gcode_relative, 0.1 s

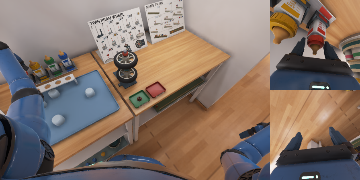R 367 -642 710, 0 0 -100, 0 100 0, 94. L 543 797 902, 20 46 -87, -92 39 -1, 64. Base. Head 7 55. Camera 102 9 1447, 57 7 -82, 12 -99 0

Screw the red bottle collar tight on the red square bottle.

T2 G91 G1 X-0.1 Y-0.4 Z0.0 A0.2 B0.0 C7.1 S47.0
